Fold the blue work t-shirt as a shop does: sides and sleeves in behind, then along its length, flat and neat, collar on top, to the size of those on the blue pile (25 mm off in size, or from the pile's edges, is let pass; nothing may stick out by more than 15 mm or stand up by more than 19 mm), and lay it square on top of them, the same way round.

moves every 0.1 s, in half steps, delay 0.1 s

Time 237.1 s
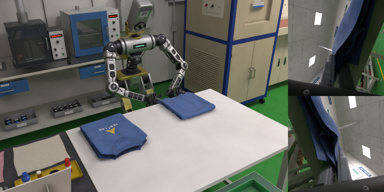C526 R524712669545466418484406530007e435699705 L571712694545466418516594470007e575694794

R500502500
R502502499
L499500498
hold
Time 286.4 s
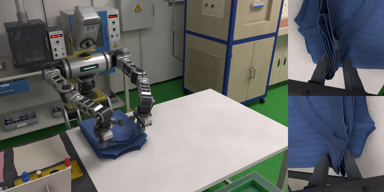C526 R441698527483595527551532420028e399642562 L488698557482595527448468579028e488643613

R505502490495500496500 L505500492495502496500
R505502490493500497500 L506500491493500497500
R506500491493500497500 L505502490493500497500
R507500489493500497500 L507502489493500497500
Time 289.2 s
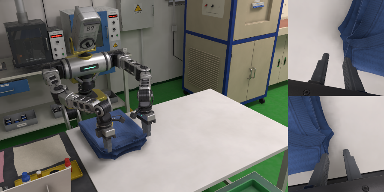C526 R451695512503600496554495416028e390641557 L497696542503600495446505584028e494640617

R498482501499500498540e489486493 L499482503500500500540
R498474504499500498540 L498474504499500498540
R496472505499500498532 L498470504499500498532
R497468507 L497466507
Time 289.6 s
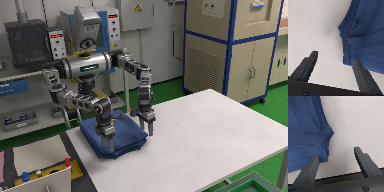C526 R450691513504600495554494416095e388638555 L497691543504600495446506584092e496638618

R495466508 L495466508
R495466508 L495468508
R495470508 L495470508
R495476508 L495474508
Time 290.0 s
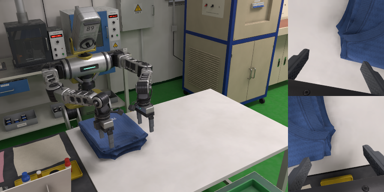C526 R449685514504600495554493416100e386636554 L496685544504600495446506584100e497636619

R497480507 L495480508
R498488504 L498490504
hold
L500500500
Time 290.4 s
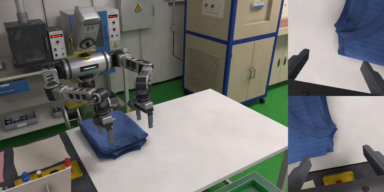C526 R449681515504600495554493416100e384634553 L495681545504600495446506584100e499634620

R500500500
R501500502500500500460 L500500500499502498460
R499504506500500500460 L497506502499500498460
R497510511500500500460 L491510508500500500460
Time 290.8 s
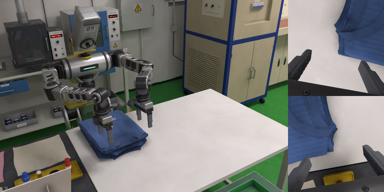C526 R449681516504600495554494416100e384634553 L495681545504600495447507584076e499634620

R497514514 L487514510498500501460
R496516517 L487514510498500501462
R495518519 L486518511
R495520522500500500460 L485520514
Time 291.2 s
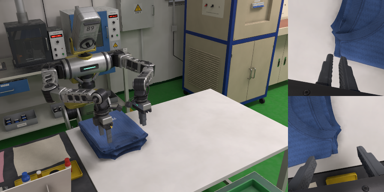C526 R448684519504600495554493416064e381636552 L492684547504600494446507584013e501636622

R494522520498500501460 L484524517e512506509
R492524521498500501462e482508494 L484524517
R490526522 L486524518
R488524522502500499500 L487524520
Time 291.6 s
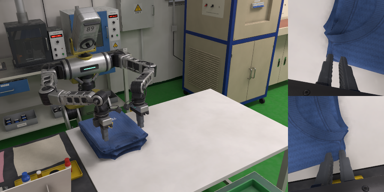C526 R446689523503600494554493416013e377639551 L489689551504600494446507584013e503637624

R488526519503500501500 L488526519
R489522516 L489524516503500501500
R492522514 L492520514
R494520509501500502500 L495520510
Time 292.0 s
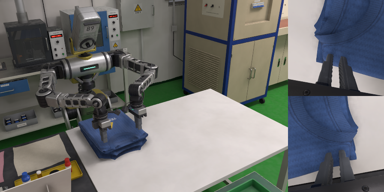C526 R444695528503600495554494416013e372642550 L486694555504600495446506584013e506641627

R497518507 L497520507
R498516504 L498518504
R499510503
R500504500
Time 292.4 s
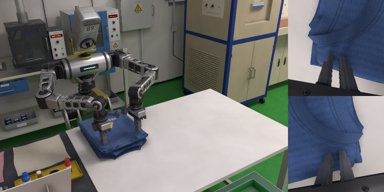C526 R443698529503600495554494416013e372644550 L486698556504600495446506584013e506642627

L500500500
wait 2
R500502500
L500502500
R500502500
R500502500
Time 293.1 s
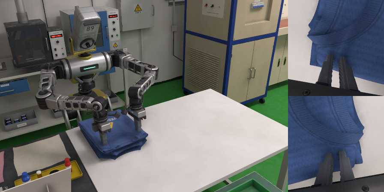C526 R443698529503600495554495416013e372644550 L486698556504600495446506584013e506643627

hold
R500502500
R500502500
R500504500 L499502498
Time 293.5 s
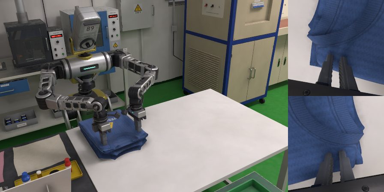C526 R443699529503600495554495416013e372644550 L486698556504600495446506584013e506643627

hold
R500502500 L500500500
R500502500
R500504500 L500500500
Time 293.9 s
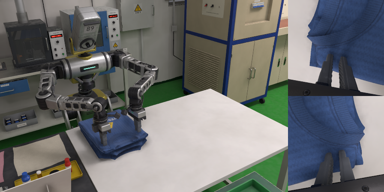C526 R443699529503600495554495416013e372645551 L486698556504600495446506584013e506643627

L500502500
hold
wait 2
R500502500 L500502500
R500504500 L500504500
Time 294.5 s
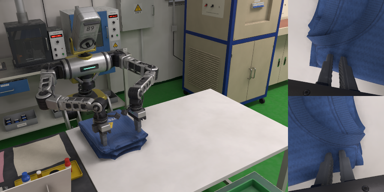C526 R443700529503600495554495416013e372645551 L486699556504600495446506584013e506643627

R500506500 L500506500
R500506500 L500506500
L500506500
R500504500 L500504500
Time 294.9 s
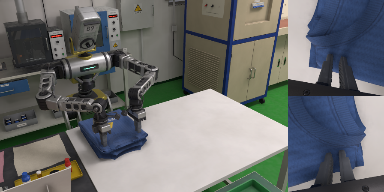C526 R443700529503600495554495416013e372645551 L486700556504600495446506584013e506643627

R500504500 L500504500
R500504500
hold
hold
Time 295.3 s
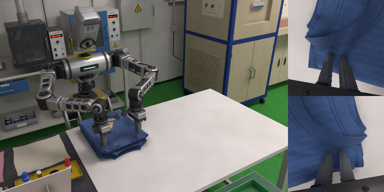C526 R443701529503600495554494416013e372646551 L486700556504600495446506584013e506644627

R500504500 L500502500
hold
hold
R500504500 L500502500
hold
hold
R500504500 L502502499
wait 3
R502504499
L501502497
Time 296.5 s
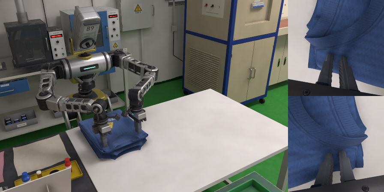C526 R443701529503600495554494416013e372646551 L486701556504600495446506584013e506644627

R502504496 L501502494
R503504493 L503502493
hold
R503504493 L504502495
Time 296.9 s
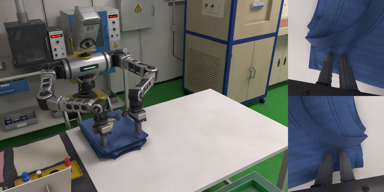C526 R444701528502600495554495416013e373646551 L486701555504600495446506584013e505644627

R503504493 L504502495
R505502492 L504502495
L502502496
L502502496
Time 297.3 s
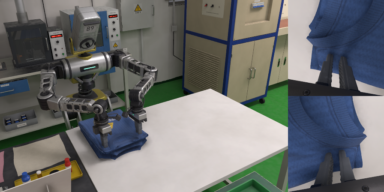C526 R444701528502600496554495416013e374646551 L487701555503600495446506584013e505644626

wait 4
R500504496 L500504500
hold
R501504497 L502506499
R502506496 L501504497
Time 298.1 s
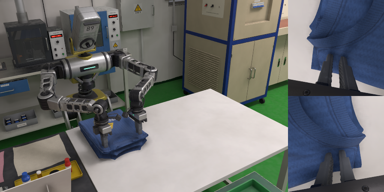C526 R444701527502600495554495416013e374646551 L487701554504600495446506584013e505644626

R501506494 L501504494
R503504493 L503504493
R503504493 L503506493
R503504493 L503504493
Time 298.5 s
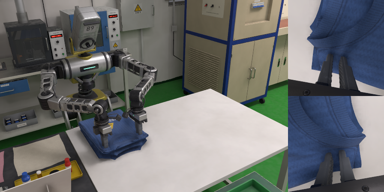C526 R445701527502600496554495416013e375646551 L487701554503600495446506584014e504644626

R502504492 L505504492
R504506491
L506506494
R503504493 L506506494
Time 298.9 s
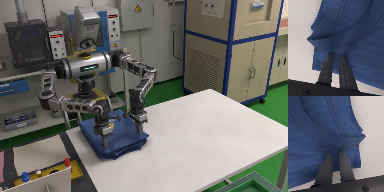C526 R445701526502600495554495416013e375646551 L487701553503600495446506584014e504644625

R503504493 L505504492
R503504493
hold
hold
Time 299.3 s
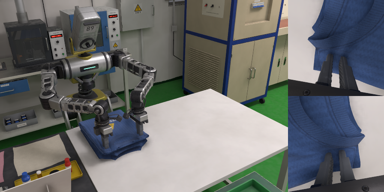C526 R445701525502600495554495416013e376645552 L488701552503600495446506584014e503644625

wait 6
R500502496
L502504496
R501504494 L504504495
R503504493 L504502495
R505502492 L504502495
R504502491 L503504493
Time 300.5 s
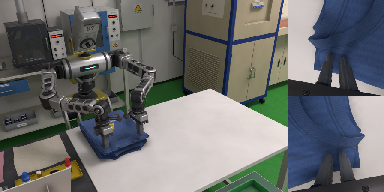C526 R446701525502600495554495416013e377645552 L489701552503600495446506584014e503644624

R502502492 L503504493
R503502493 L505504492
R503502493
R505504492 L504502495
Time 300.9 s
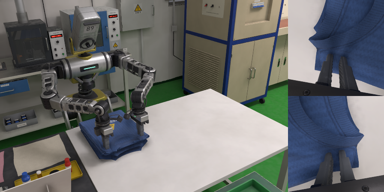C526 R446701524502600495554495416013e378645552 L489701551503600495446506584014e502644624

R504504491 L506504494
R503502493 L505504492
R503502493
L504504495
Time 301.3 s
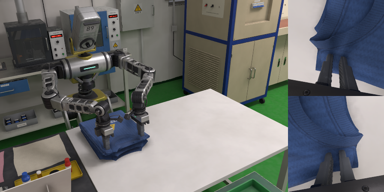C526 R447701523502600495554495416013e379645552 L490701550503600495446506584014e502644623

R501504494
hold
hold
R502502496 L502504496
R501500494 L502502496
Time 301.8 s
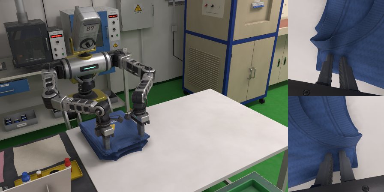C526 R447701523503600495554495416013e379645552 L490701549503600495446506584014e501644623

R503500493 L504502495
R503502493 L504502495
R503502493 L503502493
R501502494 L503502493
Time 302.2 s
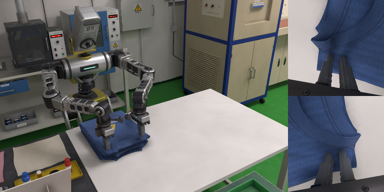C526 R448701522502600495554495416013e380645553 L490701549503600495446506584014e501644623

R503502493 L503502493
R503502493 L504502495
R503502493 L506504494
R503502493 L505502492
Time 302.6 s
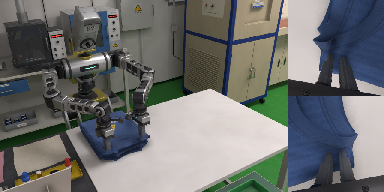C526 R448701521502600495554495416013e381645553 L491701548503600495446506584014e500644622

R505502492 L503502493
R506502494 L503502493
hold
R501502497
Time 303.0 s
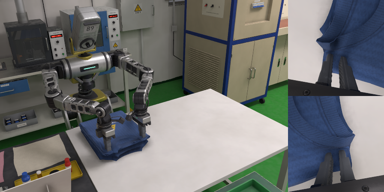C526 R449701520502600495554495416013e383645554 L492701547503600495446506584014e499644621

hold
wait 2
R501494497 L502494499
R501486497501500497500 L502486499
R502480496 L502480499
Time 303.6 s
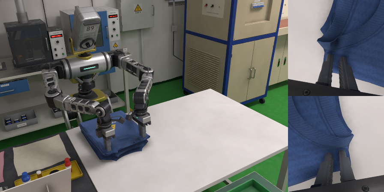C526 R449700519503600495554495416013e383644554 L492700547504600495446506584013e499644621

R501482497 L502480499
R502488499
L499496498
hold
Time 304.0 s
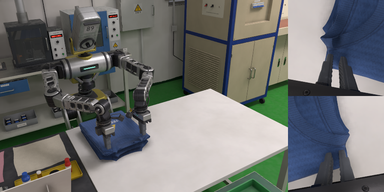C526 R449697519504600495554494416013e383643553 L492697546504600495446506584013e499642621

hold
R500492496498500501540 L506490499498500501540
R499482491497500499540 L510480496498500501540
R500472488497500499540 L513472494500500500540
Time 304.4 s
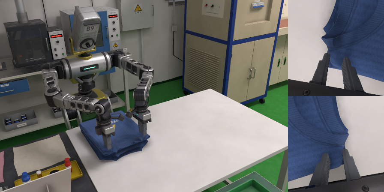C526 R449695518504600495554493416053e383642553 L493695546503600494446506584053e499641621

R500468486500500500540 L512468493500500500540
R503462486500500500535 L512462493500500500535
R504460491 L509458492
R505460492 L505460492
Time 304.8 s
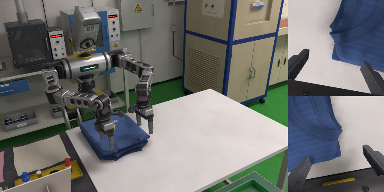C526 R450689515504600494554493416100e384639554 L495688545503600494446506584100e498638620

R503464493 L503464493
R503468493 L504468495
R502474496 L502474496
R502484499 L501484497
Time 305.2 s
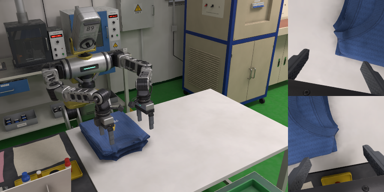C526 R450681514504600494554493416100e387635555 L496681543503600494446506584100e496634618

hold
hold
hold
R488488519 L489490521
R476476536e445492480 L478478540e543490535
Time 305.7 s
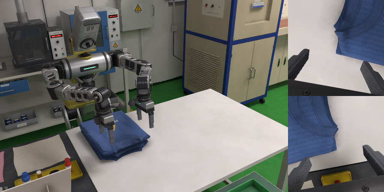C526 R450680514504600494554493416100e385634554 L496679543503600494446506584100e498633619

R467470546 L472470550
R470472547 L471470548499500498500
R470472547 L473472547
R470470547 L473472547
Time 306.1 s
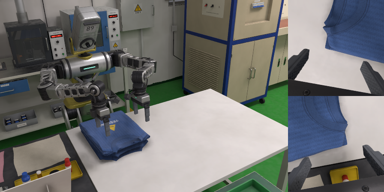C526 R445674523504600494554492416100e376633551 L490674552504600494446508584100e504631625

R470470547 L471472548
R473472543 L474474545
R484482527 L485484528
L495494510
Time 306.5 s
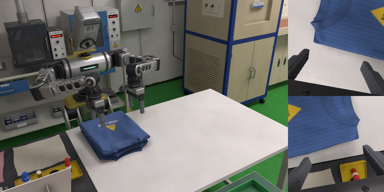C526 R438668532504600493554492416100e367632549 L484668562504600493446508584100e509630631

R500502500 L498500501
hold
hold
hold
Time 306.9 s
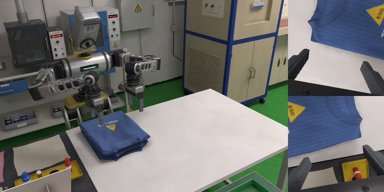C526 R437667533504600494554493416100e367631549 L484667563504600494446507584100e510630631

R488496519 L489496516
R476490536e470494497 L477490535
R471486544e464480499 L472486546
R472486546e468476501 L472486546e515482521
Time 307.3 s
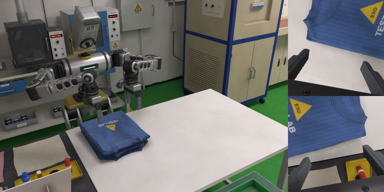C526 R434666538504600494554493416100e364631549 L480666568504600494446508584100e511629633

R472488546e472484501 L474488545e516472525
R472488546e472490501 L473488543501500502500e514476522
R474488545e471484502 L471490544e511490517
R475490539e472476504 L473488540e508494514
